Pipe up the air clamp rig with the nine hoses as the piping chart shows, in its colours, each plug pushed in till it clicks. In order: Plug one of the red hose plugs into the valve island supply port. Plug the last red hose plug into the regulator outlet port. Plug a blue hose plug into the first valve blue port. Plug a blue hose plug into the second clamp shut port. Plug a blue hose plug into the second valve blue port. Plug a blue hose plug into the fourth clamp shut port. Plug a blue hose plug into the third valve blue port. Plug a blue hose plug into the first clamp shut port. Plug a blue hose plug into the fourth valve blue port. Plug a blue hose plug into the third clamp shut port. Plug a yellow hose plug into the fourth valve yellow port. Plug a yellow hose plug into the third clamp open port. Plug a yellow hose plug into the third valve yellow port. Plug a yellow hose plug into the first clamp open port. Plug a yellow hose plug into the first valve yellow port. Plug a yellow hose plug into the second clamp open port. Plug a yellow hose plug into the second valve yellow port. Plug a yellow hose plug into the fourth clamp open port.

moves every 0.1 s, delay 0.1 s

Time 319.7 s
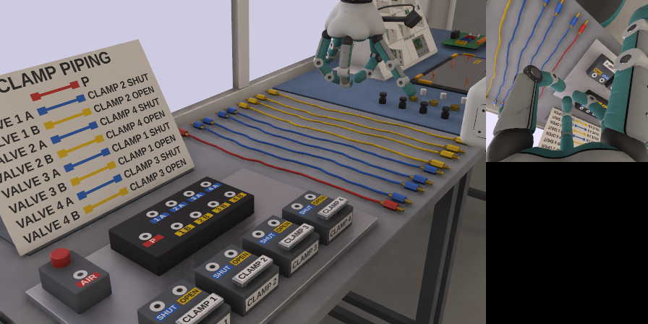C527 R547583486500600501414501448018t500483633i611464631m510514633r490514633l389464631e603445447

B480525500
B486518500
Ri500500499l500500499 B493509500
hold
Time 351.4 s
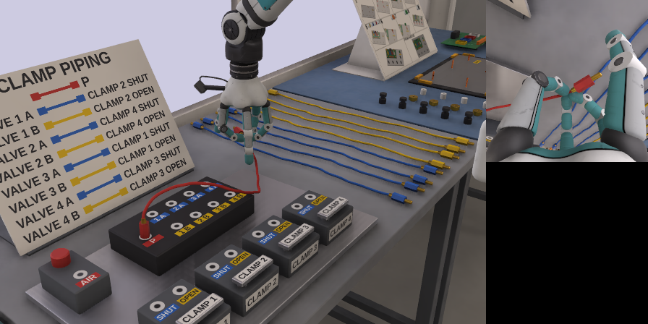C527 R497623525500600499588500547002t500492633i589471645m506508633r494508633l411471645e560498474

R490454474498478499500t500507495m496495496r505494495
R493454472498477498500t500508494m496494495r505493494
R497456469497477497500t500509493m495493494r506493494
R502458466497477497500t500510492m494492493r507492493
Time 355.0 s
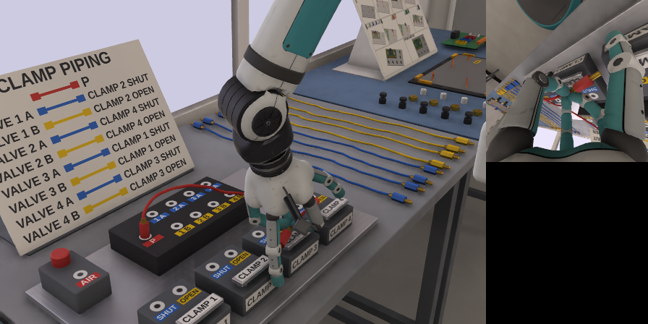C527 R518620430525591532422500562001t500493633i589471645m505507632r494507633l411471645e557477416

R501499500
hold
hold
hold
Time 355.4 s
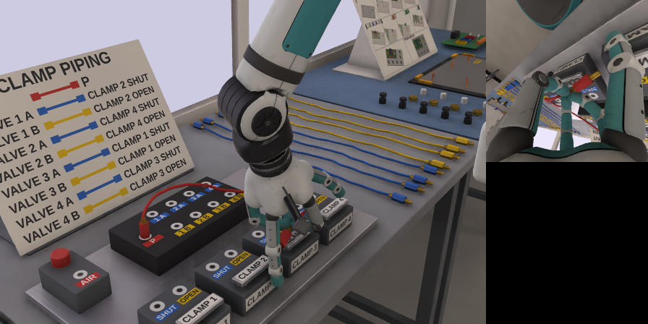C527 R518620430525591532422500562001t500493633i589471645m505507632r494507633l411471645e557477416

R498504499
R496508497
R496507497
R498504497r505495496
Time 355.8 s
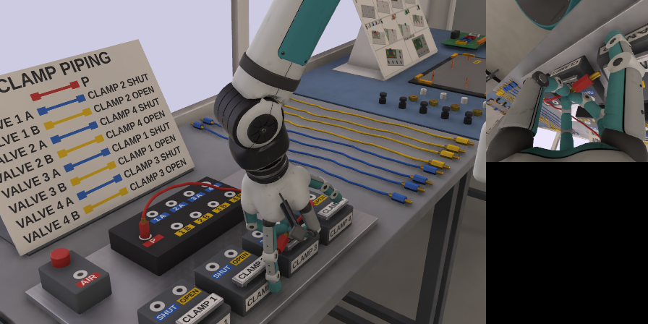C527 R516623429526591532422500562001t500493633i589470645m505507632r494507633l411471645e555479415

R499502498t500506495m496495496r505494495
R499500498t500507494m496494495r506494494
R498496497t500508493m495494494r506493493
R497492495500501501500t500509492m495493493r507492492
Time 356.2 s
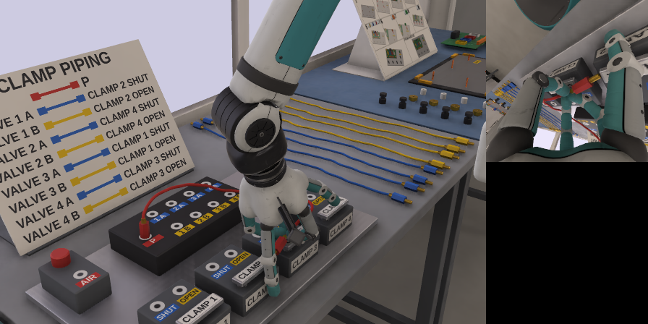C527 R516623428526591532422500562000t500493633i589470645m505507632r494507633l411471645e554479415

R496490494t500510491m494492493r508491492
R495489492
R494490491
R493491490
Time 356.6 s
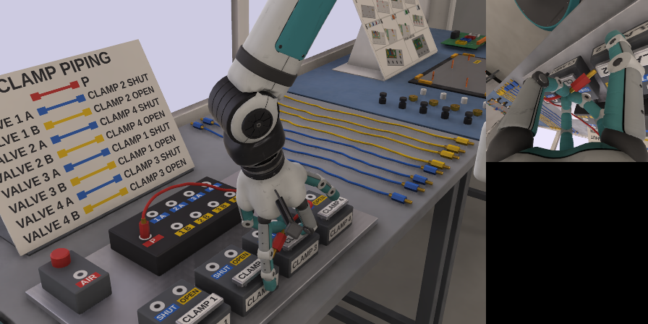C527 R515618426525591532422500563000t500493632i589471645m504506632r493507633l411471645e556477414

R493493489
R493494488
R493497488m495493493
R493499489
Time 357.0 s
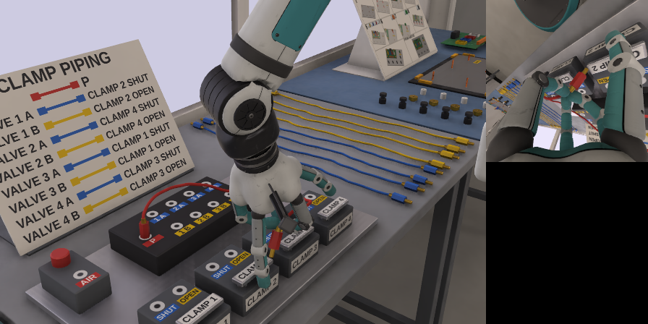C527 R512615422525592532422500563000t500494631i589471645m504506631r494507632l411471645e558476412

R494501491
R496502493t500510493
R501501500
R507500507
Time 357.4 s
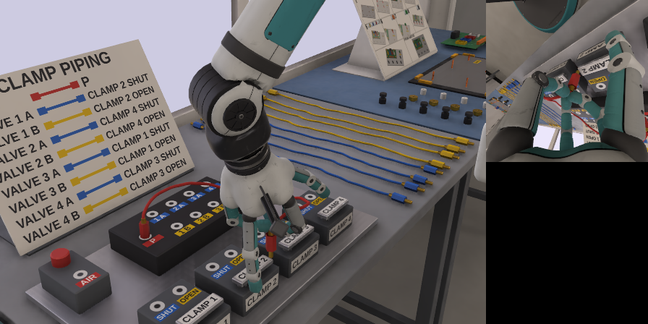C527 R510613419525591532422500563000t500494631i589471645m505506631r494507632l411471645e558476411

R507501507
R503501503
hold
Rt500507495i499500500m496495496r506494495l501500500
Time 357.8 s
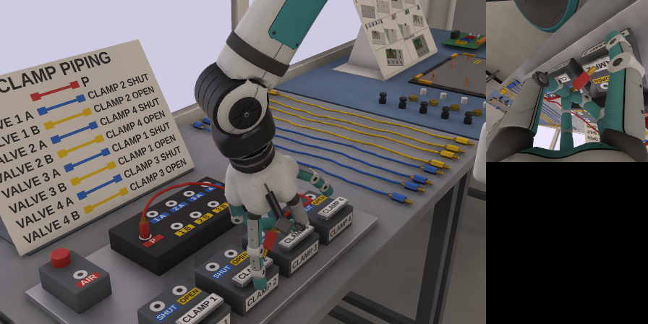C527 R512614421525592532422500563000t500494632i589471645m505506632r494507633l411471645e558476412

Rt500504497m498497498r504496497
Rr504496496
Ri501500500
R502498501
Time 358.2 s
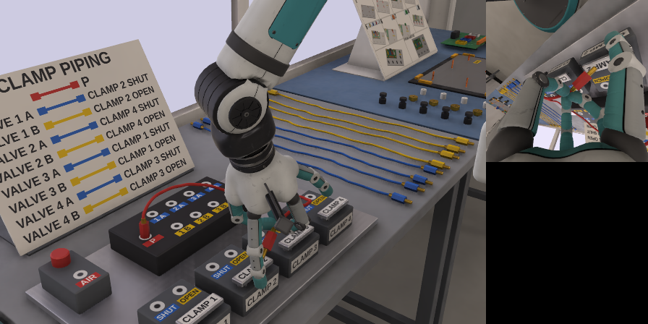C527 R512614421525592532422500563000t500494632i588471645m505507632r494507633l412472645e558476412

hold
hold
hold
hold
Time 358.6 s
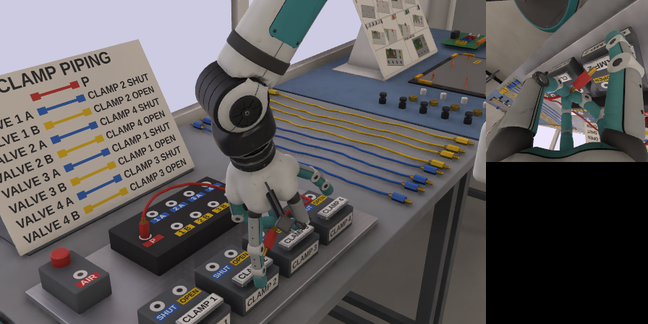C527 R512614421525592532422500563000t500494632i589471645m505507632r494507633l412472645e558476412

hold
R501488500
R500476500500499499500
R495470500501497499500
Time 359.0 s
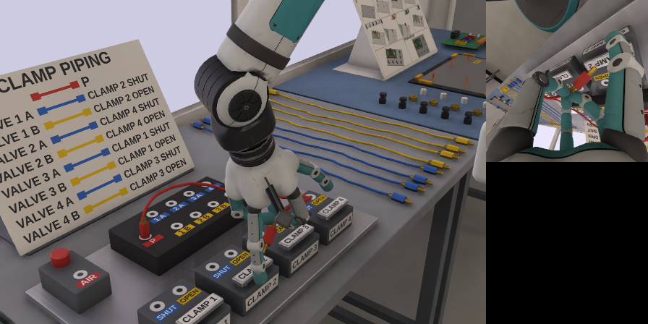C527 R512609421525591532422500562000t500494632i589471645m505507632r494507633l412472645e561473412

R486468500502495499500
R474471499502490498500
R464477498503486498500
R457481498504483498500t500506495m497496496r505495495
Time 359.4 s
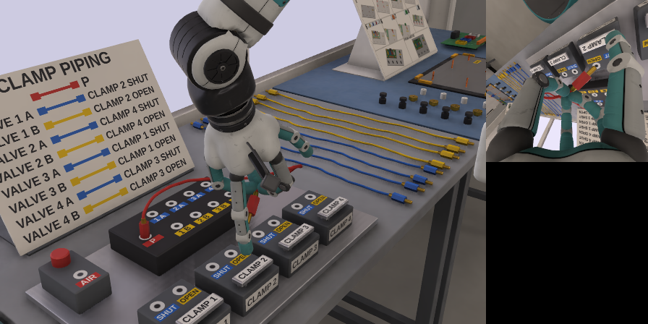C527 R500596421522590538413500550000t500494632i589471645m505507632r494507633l412471645e562472411

R453482497504482498500t500507494m496495495r506494494l499500500
R451482497505481499500t500506495m497496496r505495495
R451482497505481499500t500507495m496495496r506494495
R452482497505481499500t500508494m496494495r506493494
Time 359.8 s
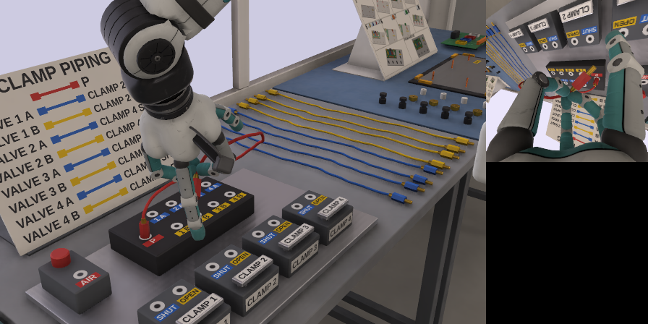C527 R478589419513586549403501524000t500494632i589471645m505507632r494507633l410471645e555480408

R452483497505481500500t500509493m495493494r507492493
R452483497505481501500t500510492m495492493r508491492
R451483497505481501500t500510491r508491491
R451487497505481501500
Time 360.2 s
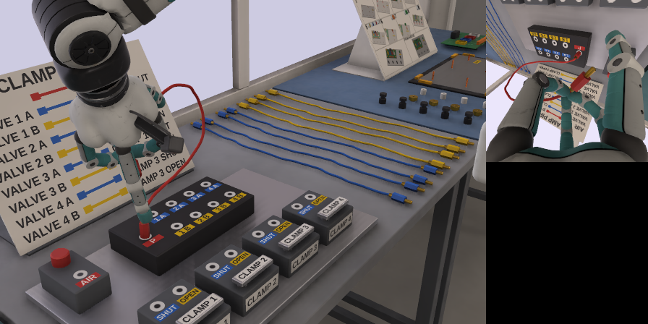C527 R455581418498582557400501495000t500494632i589471645m505506632r494507633l410471645e549490405

R453496497505481501500
R464514498504485502500
R477531499502490502500
R490540500501495501500
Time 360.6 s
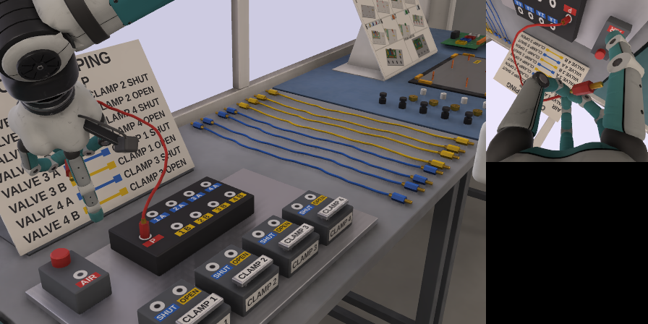C527 R438587417485579559404501474000t500494632i589471645m505506632r494507633l410471645e542504403

R498542501
R502542500500499501500t500509493m495493494r507492492l501500500
R502540500t500506496i499500500m497496497r505494495
R502532500t500505497r505495496
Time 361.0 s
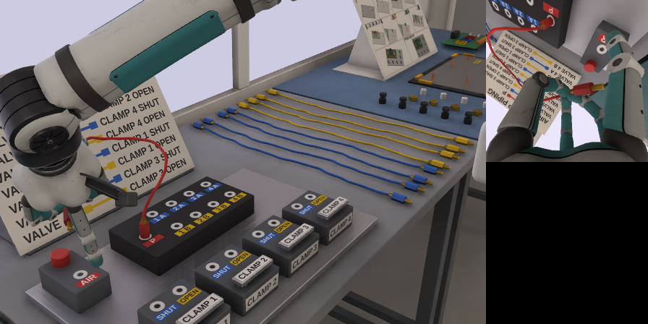C527 R437606417483579559404501472000t500494632i589471645m505506632r493507634l411472646e539515402

R502522501
R502513501t500505496
R502507500i501500500
R502502500
